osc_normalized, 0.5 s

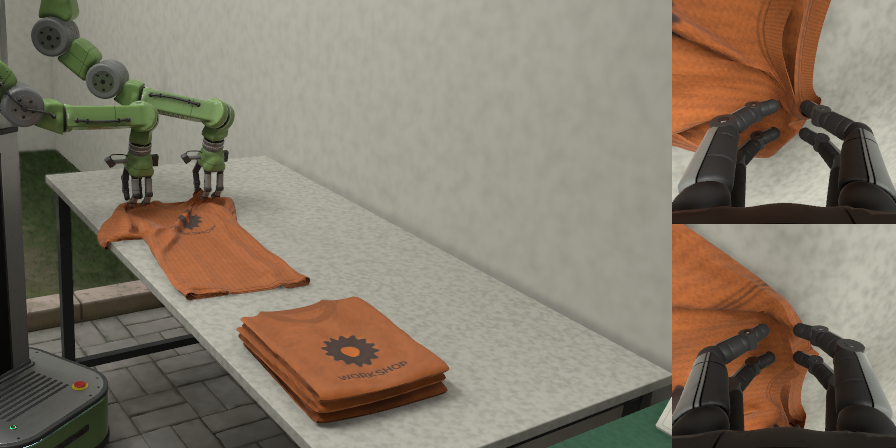R 271 230 40, -19 12 -97, -82 53 23, 26, tips 19 -24 146, 18 18 145, -18 18 145, -18 -19 145. L 389 400 40, -20 13 -97, -82 52 24, 23, tips 18 25 146, 18 -13 146, -18 -12 145, -18 27 145. Base. Camera 1657 -1457 775, -39 86 -34, 89 44 8

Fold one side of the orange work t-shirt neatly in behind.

[0.001, 0.001, 0.017, -0.005, -0.016, -0.001, 0.09, 0.000, -0.005, -0.001, 0.000, 0.004, -0.003, 0.000, 0.011, -0.001, 0.000, -0.006, -0.001, -0.013, 0.009, 0.015, 0.000, 0.000, 0.000, 0.09, 0.000, 0.004, 0.003, 0.000, -0.023, 0.000, 0.000, -0.025, 0.002, 0.000, 0.007, 0.002, 0.000, 0.000, 0.000]
